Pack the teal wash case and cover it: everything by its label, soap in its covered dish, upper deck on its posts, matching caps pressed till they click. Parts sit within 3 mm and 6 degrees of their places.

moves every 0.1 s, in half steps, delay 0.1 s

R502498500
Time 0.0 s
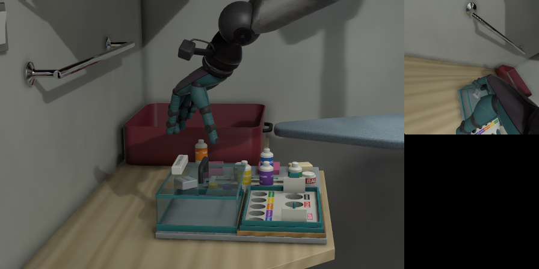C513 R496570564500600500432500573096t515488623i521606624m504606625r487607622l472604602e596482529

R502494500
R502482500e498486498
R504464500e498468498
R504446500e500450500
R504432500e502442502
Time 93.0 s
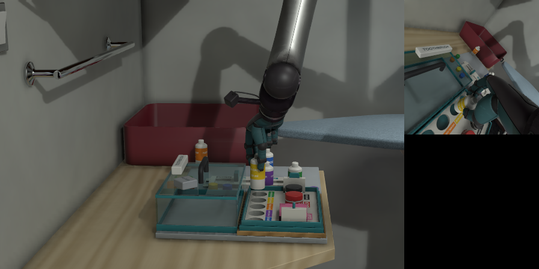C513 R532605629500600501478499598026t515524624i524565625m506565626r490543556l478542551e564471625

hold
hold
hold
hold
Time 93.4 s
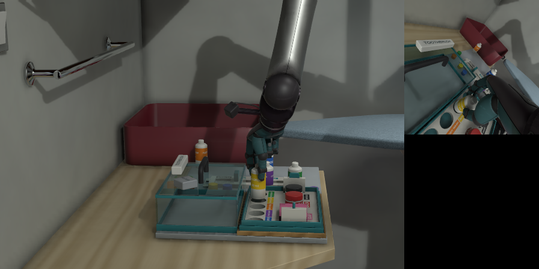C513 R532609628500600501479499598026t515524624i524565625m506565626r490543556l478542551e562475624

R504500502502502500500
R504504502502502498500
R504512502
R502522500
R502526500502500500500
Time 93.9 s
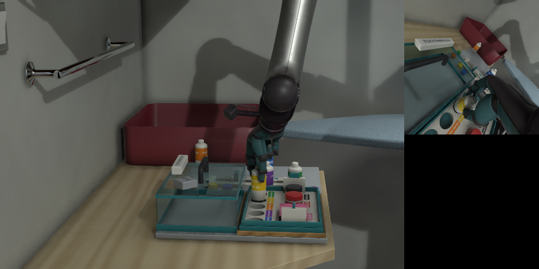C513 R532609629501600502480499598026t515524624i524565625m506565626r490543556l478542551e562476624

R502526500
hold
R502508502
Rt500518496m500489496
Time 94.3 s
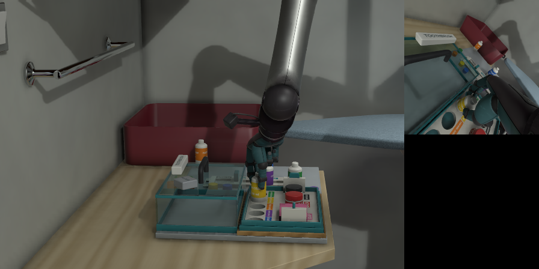C513 R532614629501600503480498598026t515524624i524565625m506565626r490543556l478542551e560480623

hold
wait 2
Rt500514497i499494499m500492497
R504498500t500505499i500498499m500497499
Rt500499500i500501500m500501500
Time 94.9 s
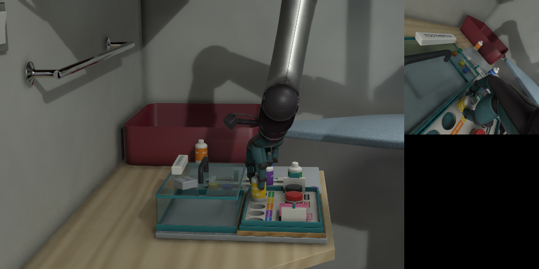C513 R532614629501600502480498598026t515524625i524565625m506565625r490543556l478542551e560480623

R502494500t500497500i500503500m500503500
R502478500t500495500i500505500m500505500
R502460502t500484499i500517500m500519499r500498504l500499504
R506438506500504500500t500487500m500517500r500499504l500499503
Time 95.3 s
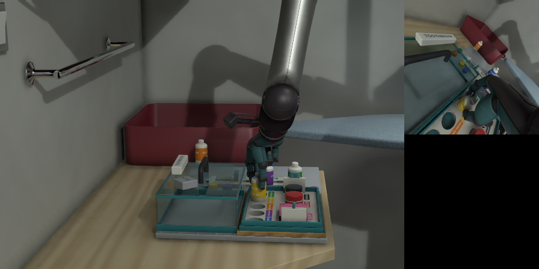C513 R532613628501600502479498598032t515521625i524568625m506568626r490543556l478542551e560479623

R513426511500510500500t500493500i499511500m500511500r500498507l501498506
R525430523498522500500l500499503
R536444534498534500500r500500504l500500503
R544464542498542500500r500500502l500500502
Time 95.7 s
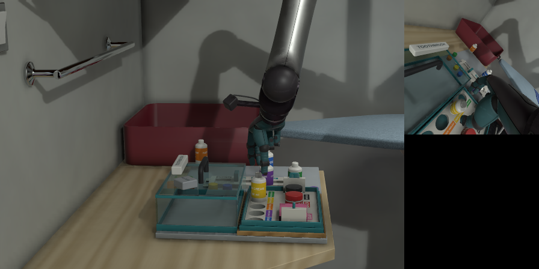C513 R534603630501600502484498599059t515509625i524583626m506584626r490541562l478540556e564470625

R546478546500546502500r500500502
R548490546500548500500
R548498546500548500500r500500502l501500501
R550504546500548500500
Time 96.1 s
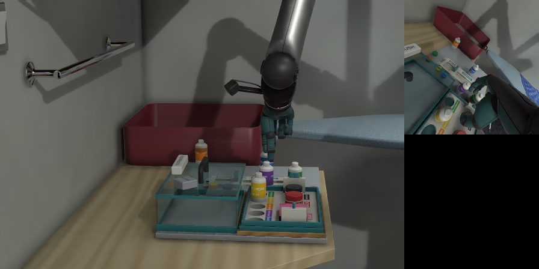C513 R541598637501600501509499600058t515510625i524583626m506583626r490541565l478540558e567466631

R550508548500548502500
R550512548500548502500l500499501
R548516548498548502500
R548520546498546500500
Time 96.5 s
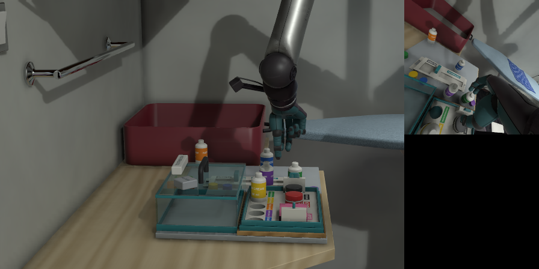C513 R548599644500600501535499594058t515510625i524583626m506583626r490541566l479539559e568467636

R544524542498542500500
R538524534500534500500
R527520525500526500500
R517512513
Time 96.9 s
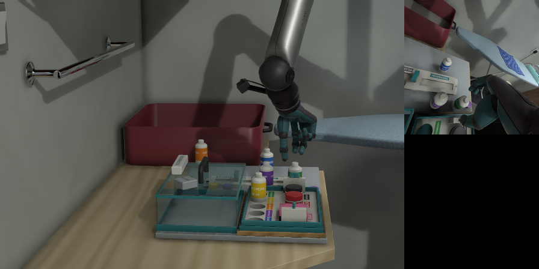C513 R555603651500600500556500583058t515510625i524583626m506583626r490541566l478539560e568469643

R510506508
hold
hold
hold
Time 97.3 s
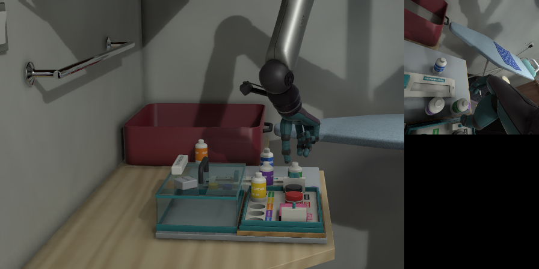C513 R557605653500600500562500579058t515510625i524583626m506583626r490541566l478539560e568471645

R502512500t500505500i500495500m500495500
R502526500500500502500e486522491
R502542500m500494500
R502548502t500504500i500495500m500494500
R502544502t500504500i500495500m500494500
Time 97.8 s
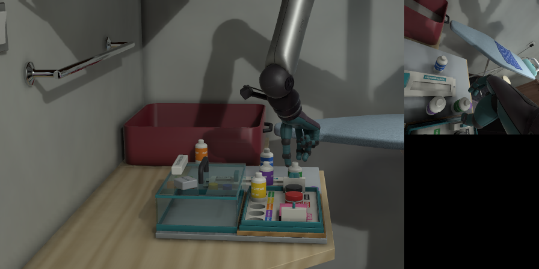C513 R557607653500600500562500579050t515514625i523579626m506579626r490541566l478539560e566474644

R502536502t500504500i500495500m500494500
R502522500t500504500i500495500m500494500
Rt500504500i500495500m500494500
Rt500505500i500494500m500494500
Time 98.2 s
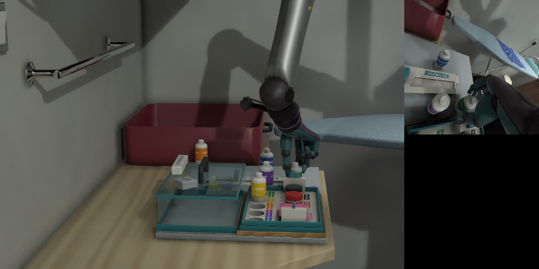C513 R557615653500600500562500579038t515518625i523573626m506571626r490541566l478539560e564479643

Rt500505500i500494500m500494500
Rt500505500i500494500m500494500
Rt500501500i500494500m500499500
Rt500506498i500498499m500497498r500500499
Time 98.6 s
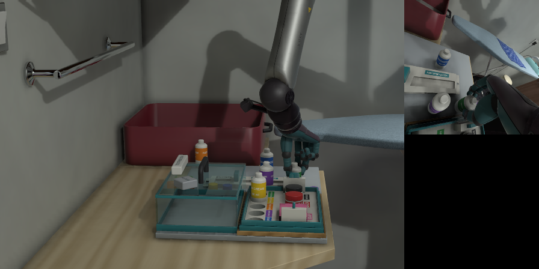C513 R557615653500600500562500579029t515522625i524566626m506565626r490541566l478539560e563480643

Rt501513497i499496498m500494497r500500497l501501498
Rt501520495i499494497m499491496
Ri499492498r500500497l501501497
R502488502r500500497
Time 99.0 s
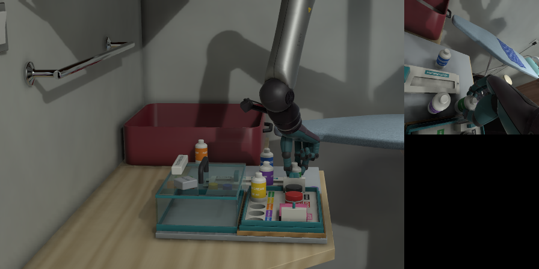C513 R557615653500600500562500579027t515523624i524566625m506565625r490541564l479539558e563480643

R502470502r500500497l500500498
R500440500r500500497l500500498
R496406496500502500500r500500497l500500498
R483392489500504500500
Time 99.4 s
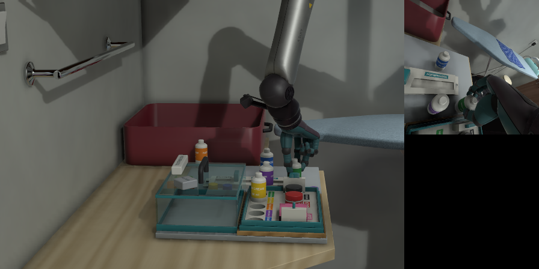C513 R557613653500600500562500579026t515524624i524565625m506565625r490541561l479540556e565476644

R467398479500508500500r500501497l500501498
R446434468500512500500
R426480455500518500500
R416526448500520500500r499501498l500501498
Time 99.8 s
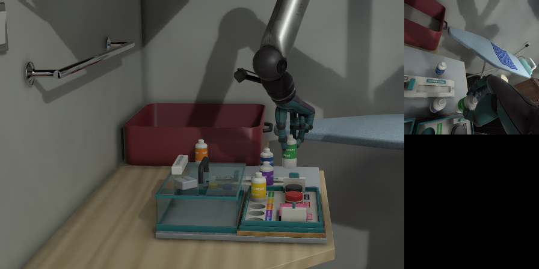C513 R552596650499600501565500576026t515524624i524565625m506565625r490541558l479541553e571465644

R414562448500520500500e445590471
R428572455498516500500
R450566468500512500500
R471546481
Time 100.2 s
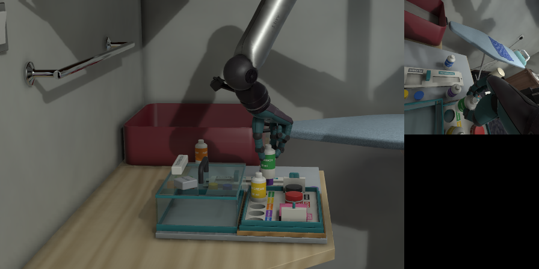C513 R538603642500600501572499569026t515524624i524565625m506565625r490542556l478542551e563477640

hold
hold
hold
R502500502498500502500t502518496i498491497m500491497r500501500
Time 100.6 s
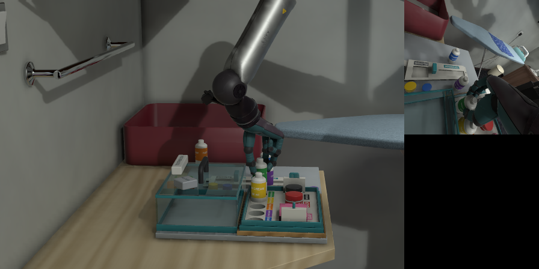C513 R534609640500600501574499567026t515524624i524565625m506565625r490542556l478542551e560484638

hold
R502498502
hold
R502500500502500502500
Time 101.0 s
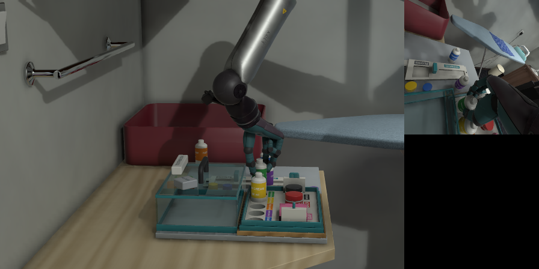C513 R534609640500600500574500567026t515523624i523565625m506564625r490543556l478542551e560484638

R502502500504500504500
R504512500
R504520502
R504526502
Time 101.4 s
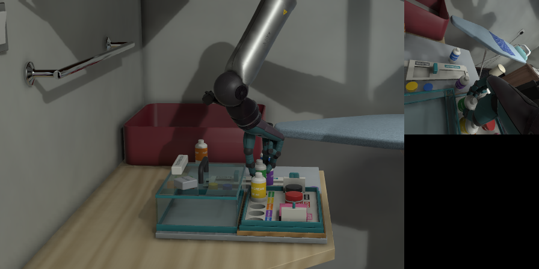C513 R534610640498600502574500567026t515523624i523565625m506564625r490543556l478542551e560484637

R502526502500500502500
hold
R502508500
hold
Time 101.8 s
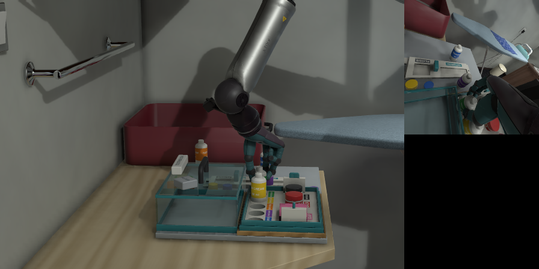C513 R534614640498600502574500567026t515524624i523565625m506564625r490543556l478542551e559487637

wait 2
R502488502
R502478502
R502468502
R502466500
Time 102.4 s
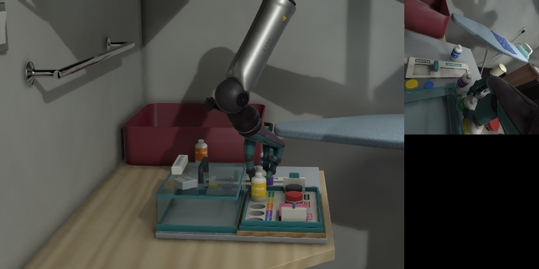C513 R534613640498600502574501567026t515524624i523565625m506564625r490543556l478542551e559487637

Rt500518496m500492497
R504486500
hold
hold
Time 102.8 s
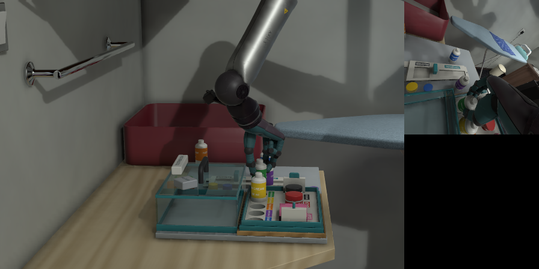C513 R534609640497600502574501567026t515523625i523565625m506564625r490543556l478542551e561484638

hold
R502500502
R502504500502500502500
R502512500
R502520500
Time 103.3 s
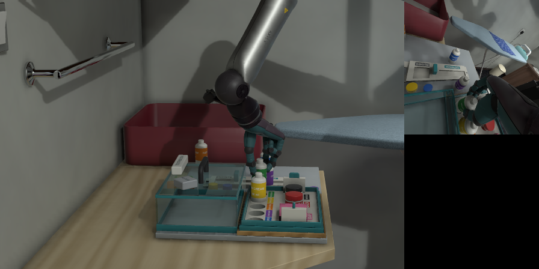C513 R534609640497600502574501567026t514523625i523565625m506564625r490543556l478542551e561483638

R502526502
R502526502
R502522500t503518496
R500518500
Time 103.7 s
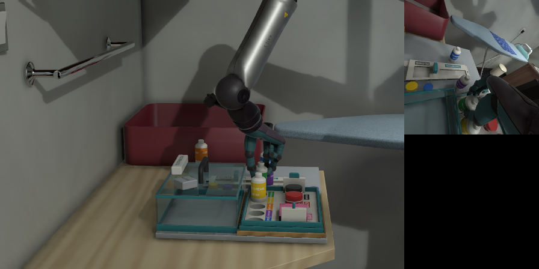C513 R534612640497600503574500567026t513524624i523565625m506565626r490543556l478542551e560486637

Rt505517496m500490496
hold
hold
R498498500
R498486500t506516496m500489496
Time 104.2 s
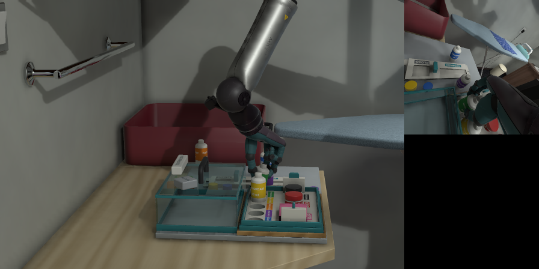C513 R535613640497600503574500567026t513525624i523565625m506566625r490543556l478542551e559487637

R500476502
R502468502
Rt502518496m499492498e506478496
R502486500
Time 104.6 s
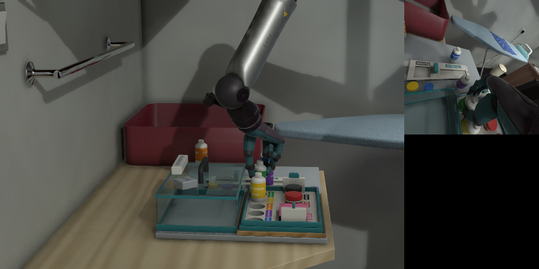C513 R534610640497600503574500567026t517523624i523565625m507564625r490543556l478542551e560484637

R502498500
hold
hold
Rt500518495
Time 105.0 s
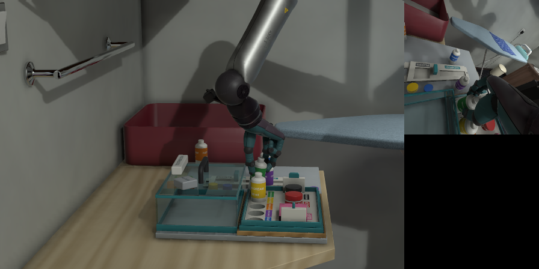C513 R534609640497600503574500567026t517524625i523565625m506564625r490543556l478542551e560483637

hold
hold
R500498500498500490500
R498500500495500482500
